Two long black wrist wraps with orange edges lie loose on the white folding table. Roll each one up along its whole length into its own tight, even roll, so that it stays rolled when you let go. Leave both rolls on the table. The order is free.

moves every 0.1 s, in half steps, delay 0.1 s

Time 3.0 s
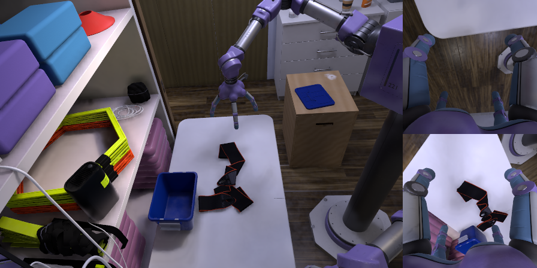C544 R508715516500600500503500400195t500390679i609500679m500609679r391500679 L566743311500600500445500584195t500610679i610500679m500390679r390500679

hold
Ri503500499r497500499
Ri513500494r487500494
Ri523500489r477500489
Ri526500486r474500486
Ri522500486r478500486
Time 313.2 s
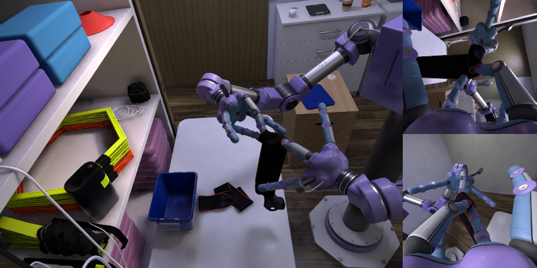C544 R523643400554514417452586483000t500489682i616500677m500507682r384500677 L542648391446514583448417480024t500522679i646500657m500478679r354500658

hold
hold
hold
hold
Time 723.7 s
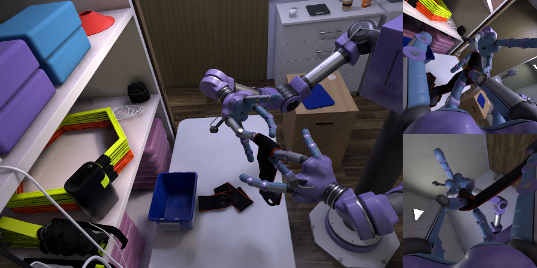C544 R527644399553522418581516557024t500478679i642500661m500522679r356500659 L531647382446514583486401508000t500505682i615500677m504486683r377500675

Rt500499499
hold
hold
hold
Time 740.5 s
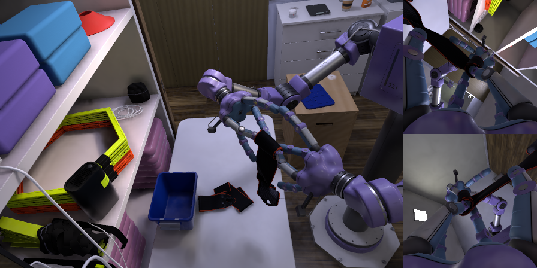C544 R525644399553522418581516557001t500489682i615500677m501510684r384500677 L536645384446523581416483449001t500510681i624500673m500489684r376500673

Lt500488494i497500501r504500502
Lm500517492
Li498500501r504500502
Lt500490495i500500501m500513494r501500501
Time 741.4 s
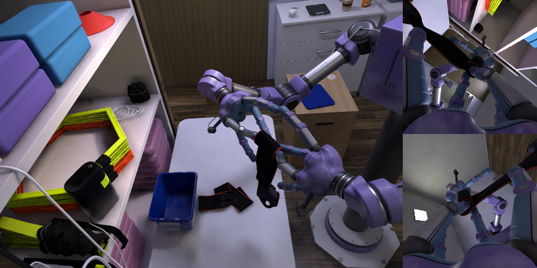C544 R525644399553522418581516557001t500489682i615500677m501510684r384500677 L536645383446523581416483449001t500511682i626500672m500490684r374500672

hold
Lr501500500
Li500500501m500514494
Li499500501m500514493r502500501
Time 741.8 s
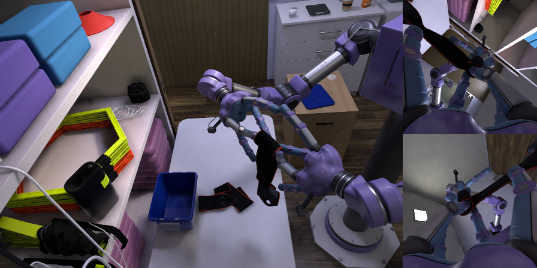C544 R525644399553522418581516557001t500489682i615500677m501510684r384500677 L536645383446523581416483449001t500511682i629500670m500490684r371500670

Lt500489494i498500502m500515493
Li498500501r502500501
Li498500501r502500501
Lr502500501
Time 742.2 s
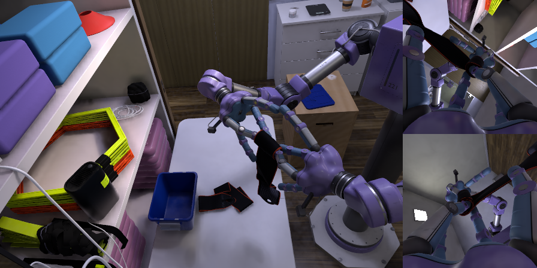C544 R525644399553522418581516557001t500489682i615500677m501510684r384500677 L536645384446523581416483449001t500511682i628500671m500491683r372500671

Li497500501m500515493r502500501
Lt500488494i497500501r503500502
Li497500502m500516493
Li498500501r503500502
R502498500504502494500 L500500500504500496500i497500502r503500502
R504498500514506479500 L498498500514494479500t500488494m500517492r504500502
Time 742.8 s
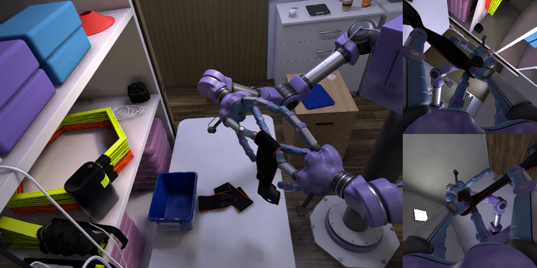C544 R525644399553522418581515557001t500489682i615500677m501510684r384500677 L536645384447523581416483449001t500510682i623500673m500490684r376500673

R504494498527512460500 L496496500527488458500i497500501
R502490496537516441500 L494492502539484441500t500488493i497500501m500519491r504500502
R500486496546520428500 L494490502546480428500t500486492i496500502m499520490r506501503
R496484494548520416500 L494488498558480421500m499520490
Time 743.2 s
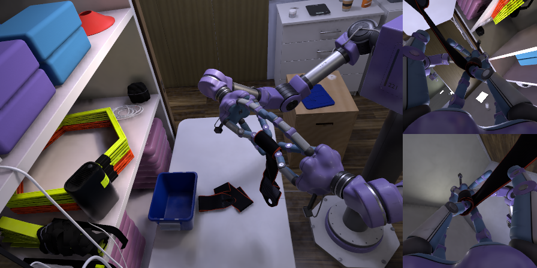C544 R525643399553521418584475548001t500489682i615500677m501510684r385499677 L535643383447522582422524442001t500511682i619500675m501490684r377499674

R493484492545520406500 L492488497568480420500i497500501r505501502
R489490491547518404500 L489492493570480418500i498500501r503500501
R487492493551516410500 L489494493564484419500
R487492493553514414500 L489494493558486417500
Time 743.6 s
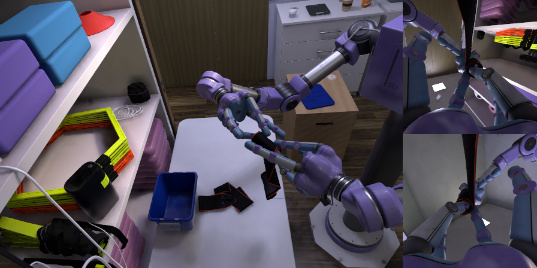C544 R524640398554514417550415518001t500489682i615500677m502510684r385500677 L533641383446515583463584461001t500511682i616500677m502490684r384500677

R487496491554514416500 L487496493556486417500
R485500489554514418500t500513493 L487500493554484418500i499500500
R485502489556514417500 L487504491554486418500
R487506491556514417500 L487504491554486418500
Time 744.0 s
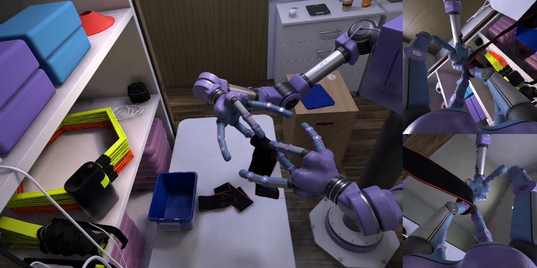C544 R521639396554514417490403478001t500490681i615500677m502510684r385500677 L531640381446514583524597499001t500511682i615500677m502490684r384500677

R489506493556516425500 L489504493548484418500
R490508495557516431500 L492506495540484419500
R492508495559516431500 L494508496540484419500
R492512495558518427500 L494510496544480418500
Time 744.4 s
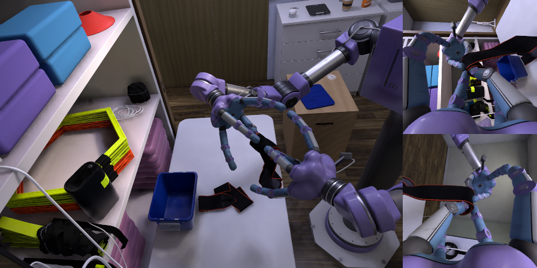C544 R518641394553519417440439448001t500490681i615500677m503510684r385500677 L529642379446519582572561533001t500511682i615500677m503490684r384500677

R496514496556520423500 L496512496548478418500
R498516500556522419500 L498514498552478418500
R500518500556522417500 L500516500554478418500
R502518502554522418500 L502518502556478417500
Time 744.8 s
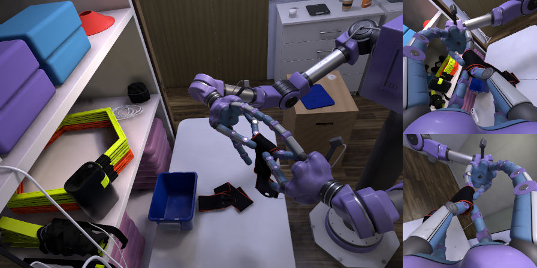C544 R517644394553522418416506447001t500490681i616500677m503510684r385500677 L528645379447522582583495556001t500511682i617500676m503490684r384500677

R506518504552522416500 L504516504558478419500
R509516507547520410500 L508514503564480421500
R511516509545518406500 L510514505568482420500
R511512509545516410500 L510512505564482421500
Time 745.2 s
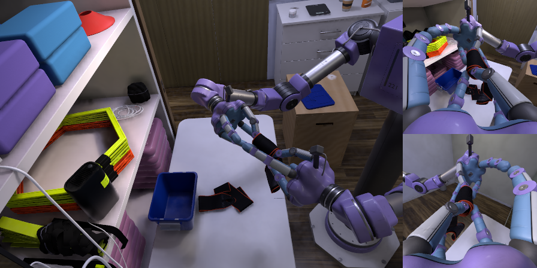C544 R519647395554517417436572473001t500490681i615500677m503510684r385500677 L529648379446517582551429548000t500510682i616500677m503490684r384500677

R511508509548514418500 L511508507556484423500
R511504507547512430500 L511504507547488432500
R510502505538510443500 L508502505538492443500
R506500504525506460500 L506500504525494462500
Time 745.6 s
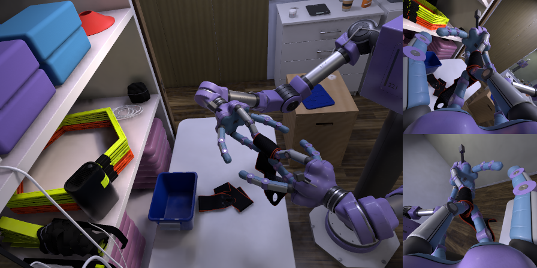C544 R521649397554514417485599507001t500490681i615500677m504510684r385500677 L531649381446514583500401517000t500510681i616500677m504491683r384500677

R504500502511502481500 L502498504513498483500
L500500502504500496500
R500500500500500500500 Lt500488494m496517492
Lt500490495i503500499m496514494r498500499
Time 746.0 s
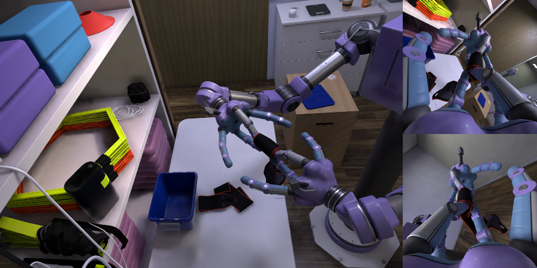C544 R522649397554513417499599515001t500490681i615500677m504510684r385500677 L532649381446514583487401508000t500510681i616500677m504491683r384500677

R500500500 Lt500491495i508500497m496512494r493500497
Li510500495r490500495
Li509500495m496513494r490500495
Li507500496r493500496
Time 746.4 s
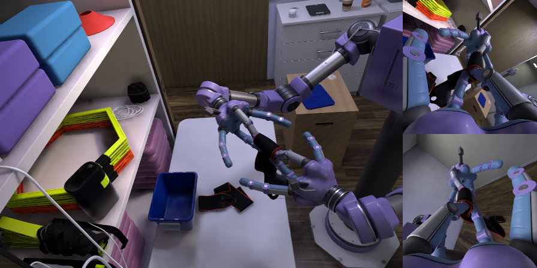C544 R522649397554513417499599515001t500490681i615500677m504510684r385500677 L532649381446514583487401508001t500510681i624500673m504489684r377500673

Lr495500497
Li503500498
Lr498500499
hold
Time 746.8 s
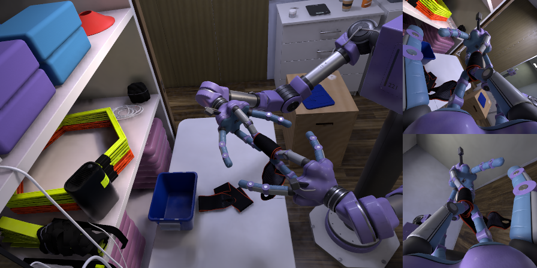C544 R522649397554513417499599515001t500490681i615500677m504510684r385500677 L532649381446514583487401508001t500510681i629500670m504490684r371500670

Lr499500499
Li501500500
hold
hold
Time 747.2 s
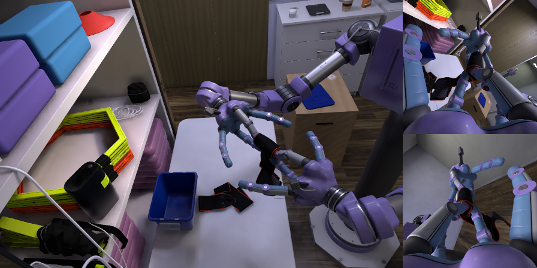C544 R522649397554513417499599515001t500490681i615500677m504510684r385500677 L532649381446514583487401508001t500510681i631500669m504490684r370500669

L500500500500500498500
hold
hold
hold
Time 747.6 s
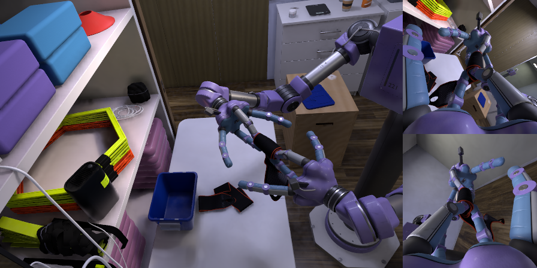C544 R522649397554513417499599515001t500490681i615500677m504510684r385500677 L532649381446514583487401508001t500510681i631500669m504490684r370500669

hold
hold
hold
hold
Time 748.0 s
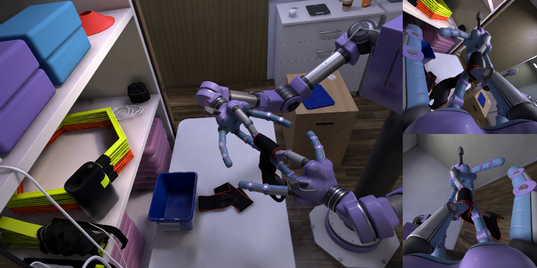C544 R522649397554513417499599515001t500490681i615500677m504510684r385500677 L532649381446514583487401509001t500510681i631500669m504490684r370500669

hold
hold
hold
hold
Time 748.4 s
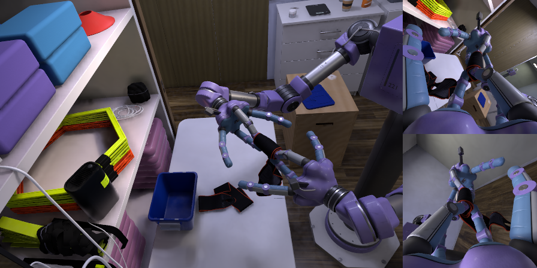C544 R522649397554513417499599515001t500490681i615500677m504510684r385500677 L532649381446514583487401509001t500510681i631500669m504490684r370500669

hold
hold
hold
hold
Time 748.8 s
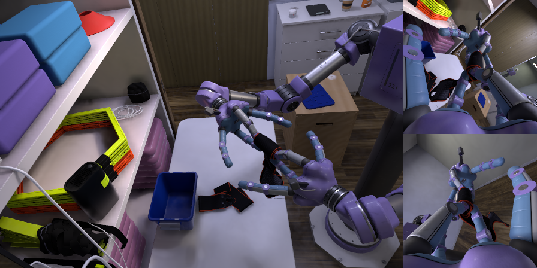C544 R522649397554513417499599515001t500490681i615500677m504510684r385500677 L532649381446514583487401509001t500510681i631500669m504490684r370500669

hold
hold
hold
hold
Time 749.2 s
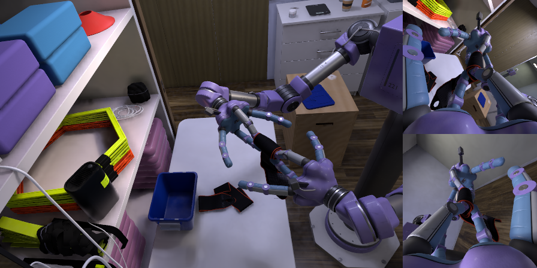C544 R522649397554513417499599515001t500490681i615500677m504510684r385500677 L532649381446514583487401509001t500510681i631500669m504490684r370500669

hold
hold
hold
hold
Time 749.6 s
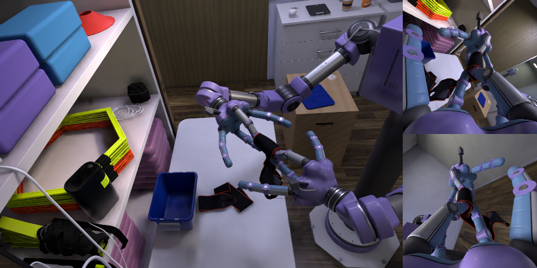C544 R522649397554513417499599515001t500490681i615500677m504510684r385500677 L532649381446514583487401509001t500510681i631500669m504490684r370500669

hold
hold
hold
hold
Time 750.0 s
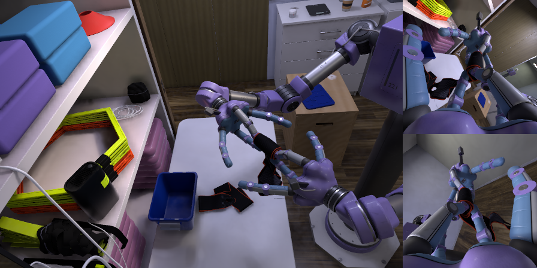C544 R522649397554513417499599515001t500490681i615500677m504510684r385500677 L532649381446514583487401509001t500510681i631500669m504490684r370500669

hold
hold
hold
hold
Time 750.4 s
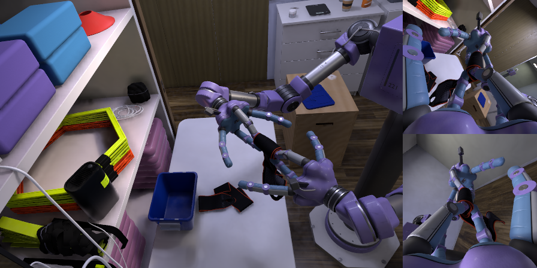C544 R522649397554513417499599515001t500490681i615500677m504510684r385500677 L532649381446514583487401509001t500510681i631500669m504490684r370500669

hold
hold
hold
hold
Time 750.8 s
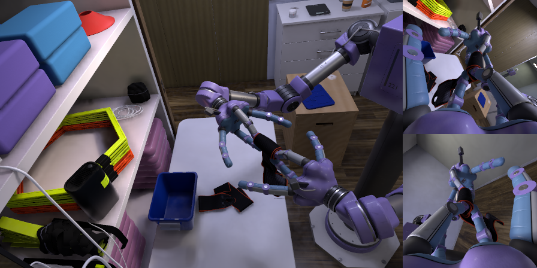C544 R522649397554513417499599515001t500490681i615500677m504510684r385500677 L532649381446514583487401509001t500510681i631500669m504490684r370500669

hold
hold
hold
hold
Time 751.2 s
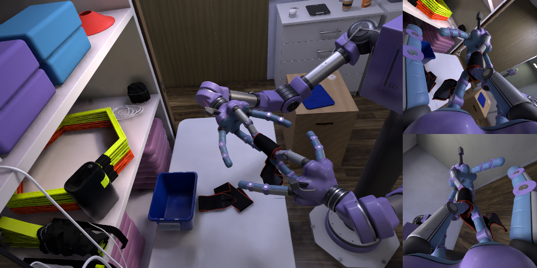C544 R522649397554513417499599515001t500490681i615500677m504510684r385500677 L532649381446514583487401509001t500510681i631500669m504490684r370500669

hold
hold
hold
hold
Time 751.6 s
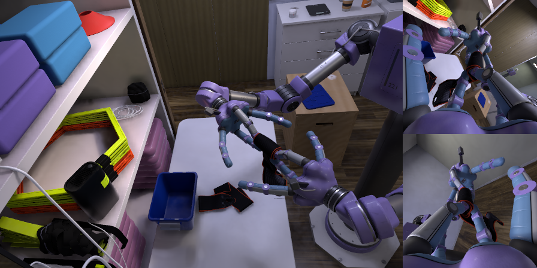C544 R522649397554513417499599515001t500490681i615500677m504510684r385500677 L532649381446514583487401509001t500510681i631500669m504490684r370500669

hold
hold
hold
hold
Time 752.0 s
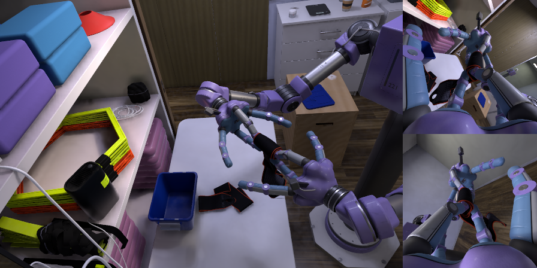C544 R522649397554513417499599515001t500490681i615500677m504510684r385500677 L532649381446514583487401509001t500510681i631500669m504490684r370500669

hold
hold
hold
hold
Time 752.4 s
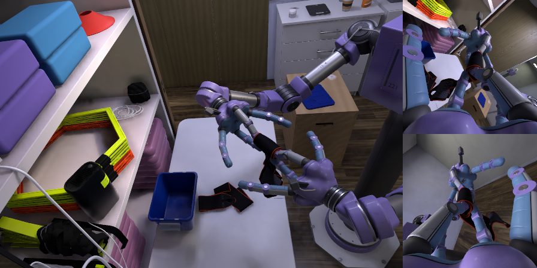C544 R522649397554513417499599515001t500490681i615500677m504510684r385500677 L532649381446514583487401509001t500510681i631500669m504490684r370500669

hold
hold
hold
hold
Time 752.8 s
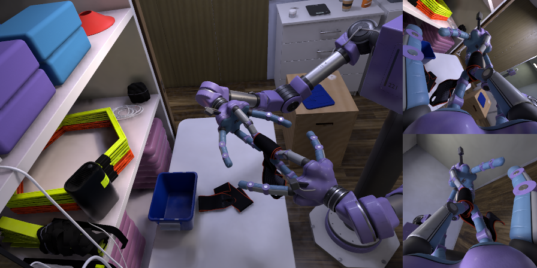C544 R522649397554513417499599515001t500490681i615500677m504510684r385500677 L532649381446514583487401509001t500510681i631500669m504490684r370500669

hold
hold
hold
hold
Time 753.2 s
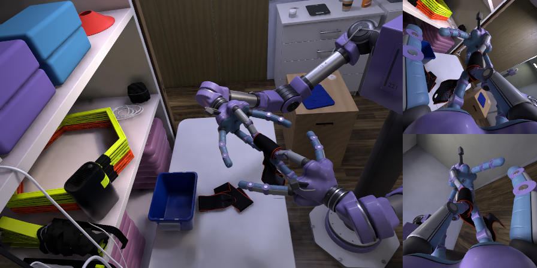C544 R522649397554513417499599515001t500490681i615500677m504510684r385500677 L532649381446514583487401509001t500510681i631500669m504490684r370500669

hold
hold
hold
hold
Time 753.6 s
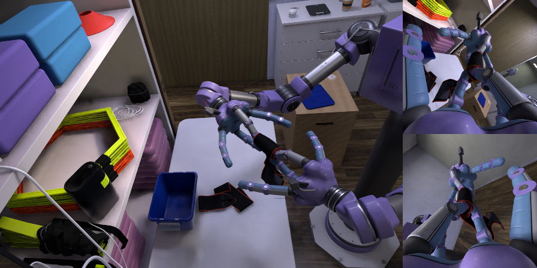C544 R522649397554513417499599515001t500490681i615500677m504510684r385500677 L532649381446514583487401509001t500510681i631500669m504490684r370500669

hold
hold
hold
hold
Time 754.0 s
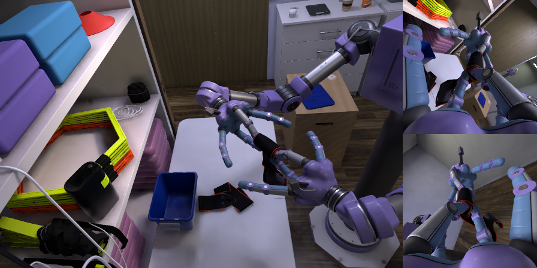C544 R522649397554513417499599515001t500490681i615500677m504510684r385500677 L532649381446514583487401509001t500510681i631500669m504490684r370500669

hold
hold
hold
hold
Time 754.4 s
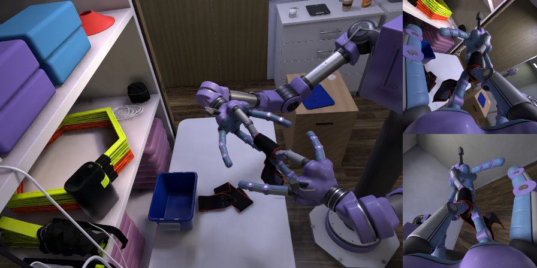C544 R522649397554513417499599515001t500490681i615500677m504510684r385500677 L532649381446514583487401509001t500510681i631500669m504490684r370500669

hold
hold
hold
hold
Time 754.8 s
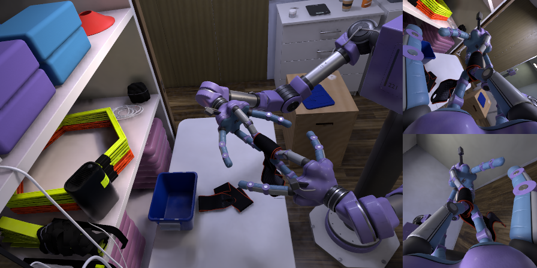C544 R522649397554513417499599515001t500490681i615500677m504510684r385500677 L532649381446514583487401509001t500510681i631500669m504490684r370500669

hold
hold
hold
hold
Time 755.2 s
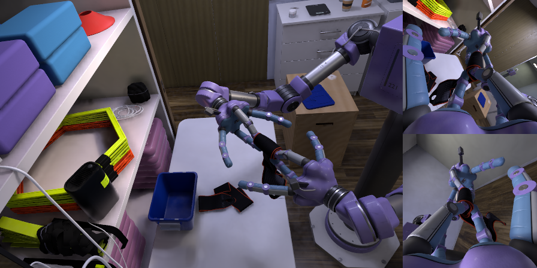C544 R522649397554513417499599515001t500490681i615500677m504510684r385500677 L532649381446514583487401509001t500510681i631500669m504490684r370500669

hold
hold
hold
hold
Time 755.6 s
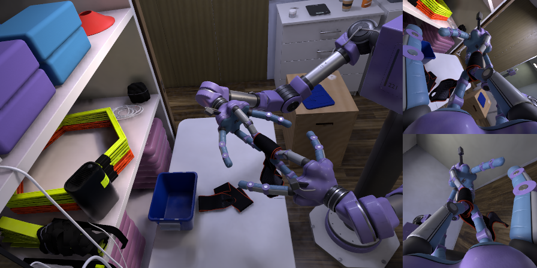C544 R522649397554513417499599515001t500490681i615500677m504510684r385500677 L532649381446514583487401509001t500510681i631500669m504490684r370500669

hold
hold
hold
hold
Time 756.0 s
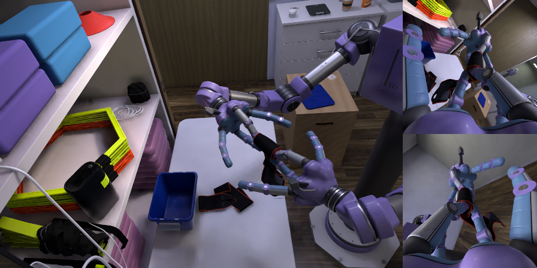C544 R522649397554513417499599515001t500490681i615500677m504510684r385500677 L532649381446514583487401509001t500510681i631500669m504490684r370500669

hold
hold
hold
hold
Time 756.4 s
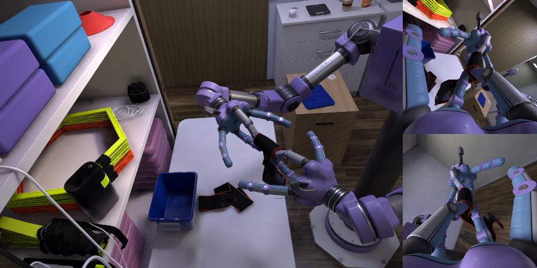C544 R522649397554513417499599515001t500490681i615500677m504510684r385500677 L532649381446514583487401509001t500510681i631500669m504490684r370500669

hold
hold
hold
hold
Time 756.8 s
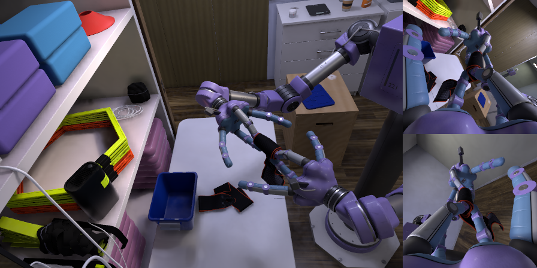C544 R522649397554513417499599515001t500490681i615500677m504510684r385500677 L532649381446514583487401509001t500510681i631500669m504490684r370500669

hold
hold
hold
hold
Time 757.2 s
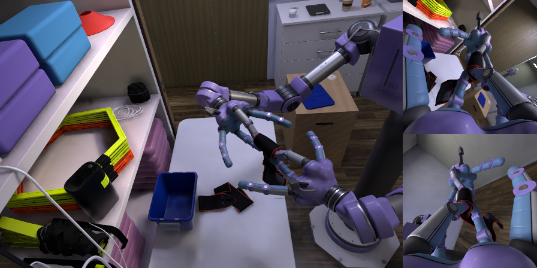C544 R522649397554513417499599515001t500490681i615500677m504510684r385500677 L532649381446514583487401509001t500510681i631500669m504490684r370500669

hold
hold
hold
hold
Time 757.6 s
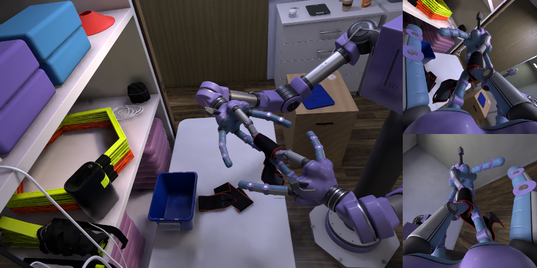C544 R522649397554513417499599515001t500490681i615500677m504510684r385500677 L532649381446514583487401509001t500510681i631500669m504490684r370500669

hold
hold
hold
hold
